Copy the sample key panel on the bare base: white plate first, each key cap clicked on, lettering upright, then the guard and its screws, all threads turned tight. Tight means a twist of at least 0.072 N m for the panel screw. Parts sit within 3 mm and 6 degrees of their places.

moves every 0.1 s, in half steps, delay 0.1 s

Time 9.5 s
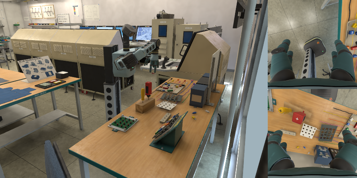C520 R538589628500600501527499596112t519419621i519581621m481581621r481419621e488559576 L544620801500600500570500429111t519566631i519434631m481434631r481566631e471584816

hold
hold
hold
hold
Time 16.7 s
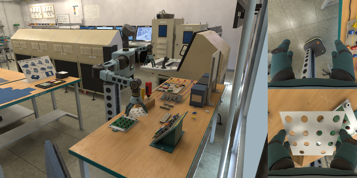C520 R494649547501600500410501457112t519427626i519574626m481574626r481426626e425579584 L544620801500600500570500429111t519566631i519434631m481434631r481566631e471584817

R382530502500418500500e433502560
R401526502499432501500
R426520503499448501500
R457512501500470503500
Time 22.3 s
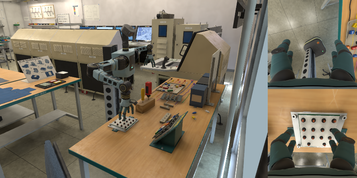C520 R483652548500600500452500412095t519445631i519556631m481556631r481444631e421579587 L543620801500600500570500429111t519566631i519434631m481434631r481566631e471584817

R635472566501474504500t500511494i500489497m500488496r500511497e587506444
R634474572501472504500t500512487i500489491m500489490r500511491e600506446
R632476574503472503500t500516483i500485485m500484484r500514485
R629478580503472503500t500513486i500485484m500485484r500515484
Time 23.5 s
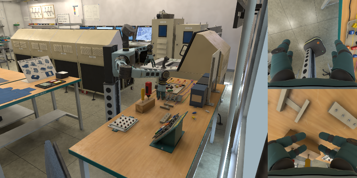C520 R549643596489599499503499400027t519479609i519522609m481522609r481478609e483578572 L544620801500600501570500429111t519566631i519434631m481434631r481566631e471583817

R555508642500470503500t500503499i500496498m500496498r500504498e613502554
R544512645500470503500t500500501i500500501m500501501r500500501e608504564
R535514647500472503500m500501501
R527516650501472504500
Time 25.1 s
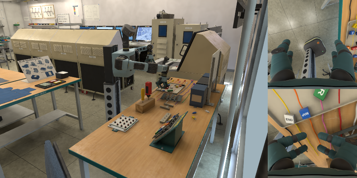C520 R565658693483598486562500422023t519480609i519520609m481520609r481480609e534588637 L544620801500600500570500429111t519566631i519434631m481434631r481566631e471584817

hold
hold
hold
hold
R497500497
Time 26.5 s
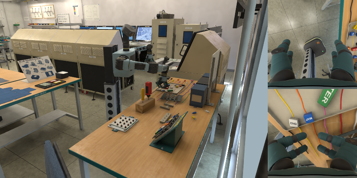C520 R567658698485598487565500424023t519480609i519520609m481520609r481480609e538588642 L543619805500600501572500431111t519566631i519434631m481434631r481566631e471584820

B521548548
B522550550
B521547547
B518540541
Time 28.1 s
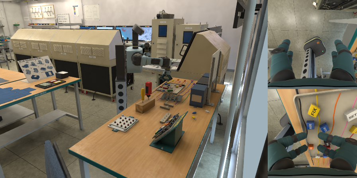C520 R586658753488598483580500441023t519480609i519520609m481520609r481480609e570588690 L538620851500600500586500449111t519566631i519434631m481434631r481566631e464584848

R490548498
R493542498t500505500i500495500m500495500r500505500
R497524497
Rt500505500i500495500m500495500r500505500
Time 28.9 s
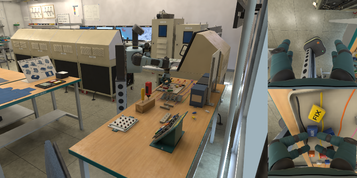C520 R585666753488598483581499441017t519484609i519517609m481513609r481487609e569592691 L538620851500600500586500449111t519566631i519434631m481434631r481566631e464584848

Rm500495500r500505500
Rt500500501m500495500r500505500
Ri500499500m500500499r500500499
Rt500502499i500496498m500497497r500503497
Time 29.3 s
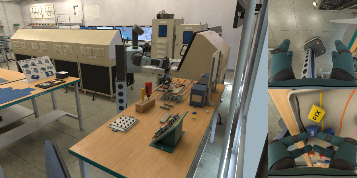C520 R585666753488598483581499441018t519483609i519517609m481507609r481493609e569592691 L538620851500600500586500449111t519566631i519434631m481434631r481566631e464584848

Rt500503498
R497498497t500503498i500496498
R497482497
R498466491
R497458470501508501500i500497499m500497499r500503499
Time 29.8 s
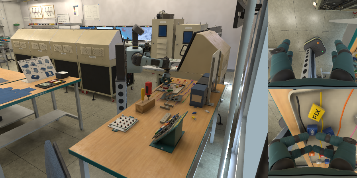C520 R585665753488598483581499441012t519486607i519514607m481506608r481494608e570592691 L538620851500600500586500449111t519566631i519434631m481434631r481566631e464584848

R495458442501520501500t500501500m500496498r500504498
R495460404500534500500t500503502i500498502m500498501r500502501
R494464372500542500500i500497502m500498501
R491466355500548500500t500504501i500497502
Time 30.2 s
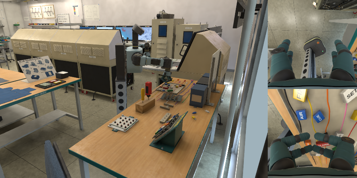C520 R584658741486598486572500430007t519488608i519511608m481506609r481494609e572588679 L538620851500600500586500449111t519566631i519434631m481434631r481566631e464584848

R489468350500550503500t500505501i500496501
R488472364500546503500t500505500i500496500
R491484413497530503500t500505500i500495500
R494494462497514503500t500502498i500496498m500494496r500506496
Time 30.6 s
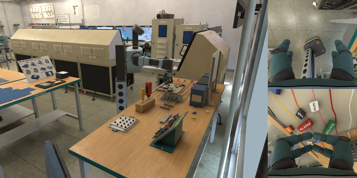C520 R583652716483598491549501413000t519493609i519507609m481506610r481493610e569584652 L538620851500600500586500449111t519566631i519434631m481434631r481566631e464584848

Rt500502498i500496497m500493496r500507496
Rt500501498i500498498m500495497r500505497
Rt500501499m500497497r500504497
Rr500503497 L497498497
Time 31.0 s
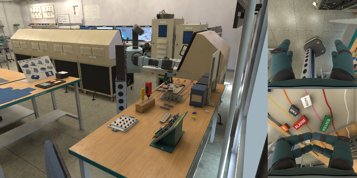C520 R582652714482598491546500411000t519494609i519506609m481506610r481494610e567584648 L538620851500600500586500449111t519566631i519434631m481434631r481566631e464584848

R497498500500502500500
R491496517500508500500t500497500i500502500m500502499r500498499
R480496537500518500500t500491500i500509500m500510499r500490499
R466496569500532500500t500487501i500513501m500515500r500485500
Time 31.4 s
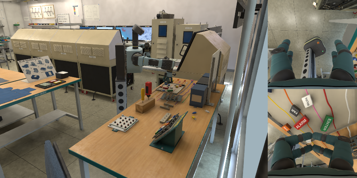C520 R582652715481598491543500410000t519492609i519508609m481507609r481493609e568584648 L538620851500600500586500449111t519566631i519434631m481434631r481566631e464584848

R454496594500546500500t500489500i500511500
R446502610501554499500t500494500i500507500
R443510615501556499500m500503500r500497500
R445520614503554500500
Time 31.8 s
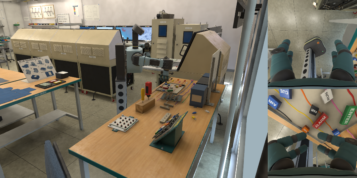C520 R574652733480598496516499401024t519480609i519519609m481521609r481479609e571585658 L538620851500600500586500449111t519566631i519434631m481434631r481566631e464584848

R448526606503550500500
R457524583503542500500m500499500r500501500
R468518560501530499500
R483510532
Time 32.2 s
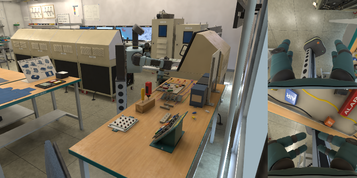C520 R565656751479598502487499401025t519480609i519520609m481521609r481479609e572590673 L538620851500600500586500449111t519566631i519434631m481434631r481566631e464584848

R492504512503506500500
R499500501503502500500
R499500499
hold
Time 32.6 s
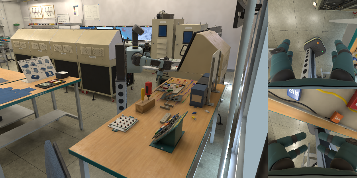C520 R564657754480598504482500402025t519480609i519520609m481520609r481480609e572591676 L538620851500600500586500449111t519566631i519434631m481434631r481566631e464584848

hold
hold
B501499495
B505498482
B511495465
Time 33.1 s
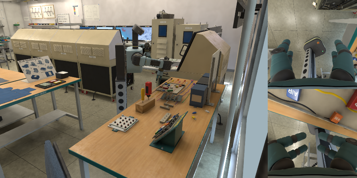C520 R564657753480598504481500402025t519480609i519520609m481520609r481480609e572591675 L539620851500600500586500448111t519566631i519434631m481434631r481566631e464584848

B515492450
B517491442
B518491441
B516492447
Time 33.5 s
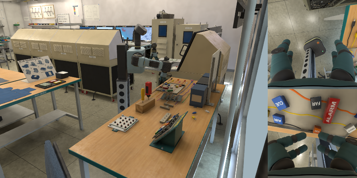C520 R573657737480598507466500406025t519480609i519520609m481520609r481480609e569591661 L564620837500600500577500436111t519566631i519434631m481434631r481566631e486584847

B512494459
B506497477
hold
hold
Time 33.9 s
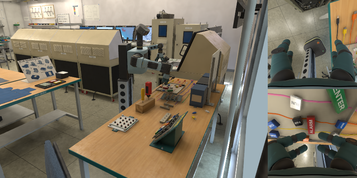C520 R577657726481598510456500410025t519480609i519520609m481520609r481480609e564591649 L578620827500600501570501428111t519566631i519434631m481434631r481566631e505584843

hold
hold
hold
R499520499500498500500
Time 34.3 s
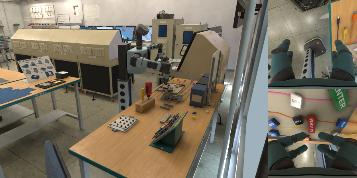C520 R577657726481598509457500410025t519480609i519520609m481520609r481480609e564591649 L577620827500600500570500429111t519566631i519434631m481434631r481566631e505584843

R496540501
R496550501
R497542500t500505500i500495500m500495500r500505500
R499526499
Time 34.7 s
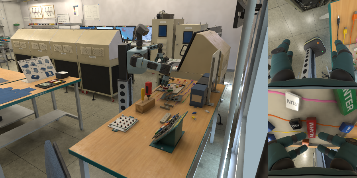C520 R577664727481598509458500409024t519480609i519520609m481520609r481480609e564594650 L577620827500600500570500429111t519566631i519434631m481434631r481566631e505584843

Rt500505500i500495500m500495500r500505500
Rt500501500i500495500m500495500r500505500
Rt500499500i500499500m500495500r500505500
Rm500495500r500505500
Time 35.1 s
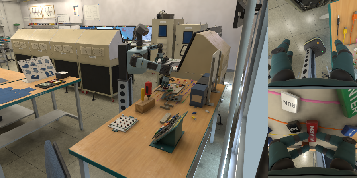C520 R577666727481598509458500409015t519484609i519515610m481514609r481486609e564595651 L577620827500600500570500428111t519566631i519434631m481434631r481566631e505584843

Ri500501500m500495500r500505500
Rm500495500r500505500
Rm500495500r500505500
Rt500501500i500498499m500499499r500501499
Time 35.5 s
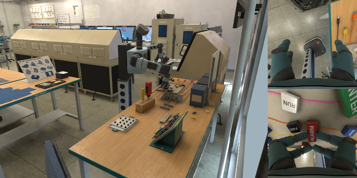C520 R577666727481598509457500409016t519484609i519516609m481508609r481492609e564595651 L577620827500600500570500429111t519566631i519434631m481434631r481566631e505584843

Rt500503499i500495497m500497497r500503497
hold
R499496499i500495498
R497482497t500502499r500503498
R499466493t500502499m500497498
R500456473500504500500t500503499i500496498m500496498r500504498
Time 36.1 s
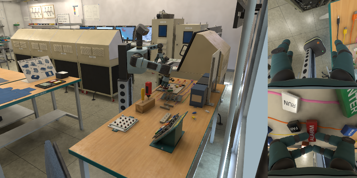C520 R577665727481598509457500409012t519485608i519513608m481506608r481494608e564595650 L577620827500600500570500429111t519566631i519434631m481434631r481566631e505584843

R501456445500508500500
R505460408500514500500t500504498i500494496m500495497r500505497
R508462379500518500500t500504497m500494496
R507462360500522503500t500505497i500492495r500506496
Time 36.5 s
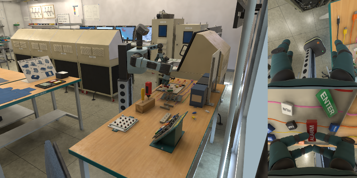C520 R577657718482598510453501411011t519485609i519513609m481506608r481494608e562591641 L577620827500600500570500429111t519566631i519434631m481434631r481566631e505584843

R504464354500524503500m500493495r500507495
R503466353499524501500t500506496i500491494
R500468353499524501500i500490493m500492494r500508494
R499470351499526501500t500507496
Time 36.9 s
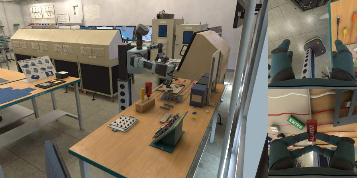C520 R579651693484598513441501419011t519486609i519513609m481505608r481494608e550586620 L577620827500600500570500429111t519566631i519434631m481434631r481566631e505584843

R496474351499526501500t500507495i500489492m500491493r500509493
R490478351499528501500
R485480351499528501500
R479482351499530501500
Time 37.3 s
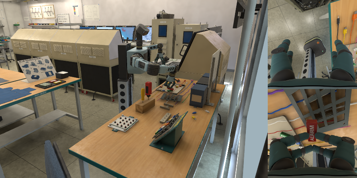C520 R579646666486598516429501430011t519486609i519513609m481505608r481495608e531583605 L577620827500600500570500429111t519566631i519434631m481434631r481566631e505584843

R473486350499530501500
R466488351499532501500
R459490353499532501500
R450492355497534503500
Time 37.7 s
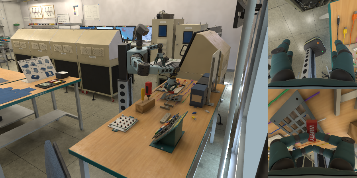C520 R575643640489598518417501445011t519486609i519513609m481505608r481495608e511581598 L577620827500600500570500429111t519566631i519434631m481434631r481566631e505584843

R442496360499536501500
R432496364499538501500
R423496370499538501500
R410498376499538501500
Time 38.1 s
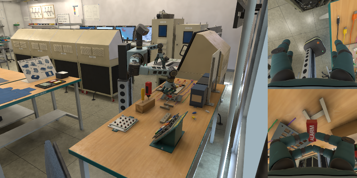C520 R566642614493598521406501465011t519486609i519513609m481505608r481495608e494579597 L577620827500600500570500429111t519566631i519434631m481434631r481566631e505584843

R400502386499538501500e409494519
R389504395499540501500e408498528 Le500506500
R383506406499538501500e411498531
R376510416499538501500e414496536
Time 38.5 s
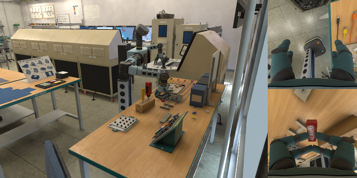C520 R549642593498598521401501488011t519486609i519513609m481505608r481495608e477578601 L577620827500600500570500429111t519566631i519434631m481434631r481566631e505584843

R371514426499538501500e419498539
R365518434499536501500e425498545
R362522442500534503500e429500547
R359524451500534503500
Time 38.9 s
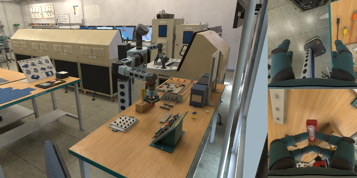C520 R526644578504598521401501512011t519486609i519513609m481505608r481495608e461578608 L577620827500600500570500429111t519566631i519434631m481434631r481566631e505584843

R359526456499534501500
R360526461499532501500
R358528465499530501500e457500542
R361528468499530501500e466508534
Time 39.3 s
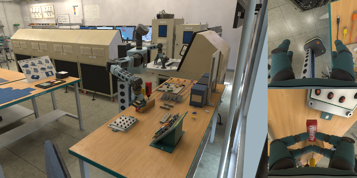C520 R501649570508598520406501533011t519486609i519513609m481505608r481495608e451577617 L577620827500600500570500429111t519566631i519434631m481434631r481566631e505584843

R370530471500528503500e473510527
R393524479500524503500e485512519
R424516486499516501500e490506512
R459508491499508501500e494502508
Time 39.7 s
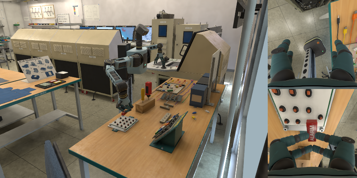C520 R477654564511598519413500549011t519486609i519513609m481505608r481495608e446579622 L577620827500600500570500429111t519566631i519434631m481434631r481566631e505584843

R483504497t500506497i500490493m500492495r500508495
Rt500504498i500493495m500496497r500505497
Rt500503499i500494496m500497498r500504498
hold
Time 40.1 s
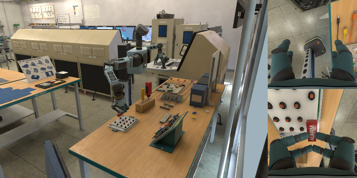C520 R472655563511598518415500552011t519485609i519513609m481505608r481494608e445579623 L577620827500600500570500429111t519566631i519434631m481434631r481566631e505584843

Rr500504497
Rm500496497
hold
R504500502
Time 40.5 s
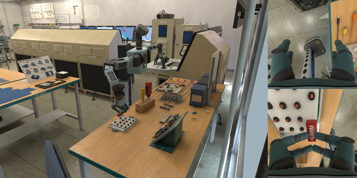C520 R472655563511598518415500552011t519485609i519513608m481506608r481494608e445579623 L577620827500600500570500429111t519566631i519434631m481434631r481566631e505584843

hold
hold
R501498501
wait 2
R500514500500502500500t500506496i500492495m500493495r500506495
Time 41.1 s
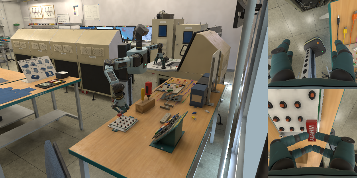C520 R472655563511598518415500552011t519485609i519513608m481506608r481494608e445579623 L577620827500600500570500429111t519566631i519434631m481434631r481566631e505584843

R500528500500504500500t500507495i500490493m500491493r500509493
R500534500
R501534501t500508494i500489492m500490492r500510492
R501532501t500510493i500487490m500488490r500512490
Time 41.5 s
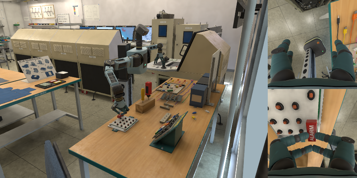C520 R472659563511598518416500553011t519485609i519513608m481505608r481495608e445580622 L577620827500600500570500429111t519566631i519434631m481434631r481566631e505584843

R500528500t500508495i500490493m500491493r500509493
R500524500i500488492m500490493
R500520500t500509494i500486491m500489490r500511490
R500504500t500510494i500484490m500487489r500513489
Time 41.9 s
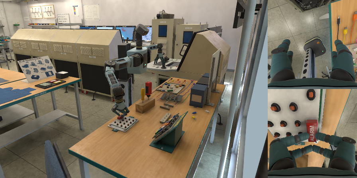C520 R472663563511598516416501554011t519486607i519514607m481505608r481495608e446581621 L577620828500600500570500428111t519566631i519434631m481434631r481566631e505584843

R500490500t500511493i500482488m500485486r500515486
R500488500t500513491i500481485m500484484r500516484
Rt500514489i500479482m500482482r500518482
R500490500
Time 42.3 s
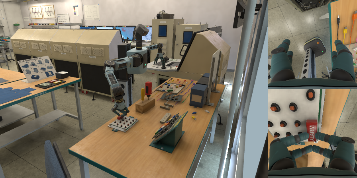C520 R472662563511598518416500554011t519486609i519513609m481505608r481495608e446580622 L577620827500600501570500429111t519566631i519434631m481434631r481566631e505584843

Rt500515488i500479481
Rt500515487
Rt500512491i500483486m500486488r500514488
Rt500504497i500494496m500495496r500505496
Rt500499500i500501500m500501500r500499500
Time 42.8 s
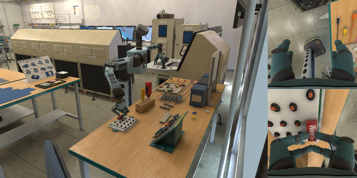C520 R472662563511598518416500553011t519486609i519513610m481505608r481495608e446580622 L577620827500600501570500429111t519566631i519434631m481434631r481566631e505584843

Rt500496500i500503500m500503500r500497500
Rt500494500i500505499m500505499r500495499
Rt500496500i500505500m500511500r500489500
Rt500499500
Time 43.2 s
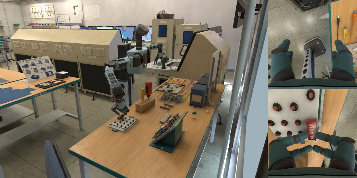C520 R472661563511598518416500554017t519482609i519515610m481508608r481492608e446580622 L577620827500600500570500429111t519566631i519434631m481434631r481566631e505584843

Ri500502500
hold
R501498501
R501496501t500499500i500502500m500503501r500497501
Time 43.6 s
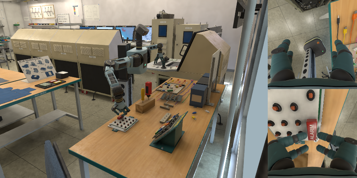C520 R472661563511598518416500554021t519481609i519519610m481518609r481482609e446580622 L577620827500600500570500429111t519566631i519434631m481434631r481566631e505584843

R501484501e497502503
R507472502500498500500r500498500
R532462511500488500500m500501500
R564460519500474500500
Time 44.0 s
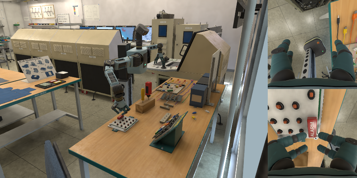C520 R473658563511598518415500553024t519480609i519520610m481520609r481480609e445580623 L577620827500600500570500428111t519566631i519434631m481434631r481566631e505584843

R599460534500460500500
R623464542500450500500i500500499e519492477
R637466548500444500500e528496469
R640466551500442500500e538502459
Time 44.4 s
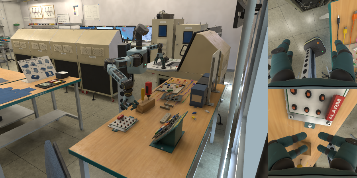C520 R490651569506598519405500530024t519480609i519520609m481520609r481480609e446576621 L577620827500600500570500429111t519566631i519434631m481434631r481566631e505584843

R639466554501440499500
R637466556501440499500
R635468563501438499500
R632468569501438499500
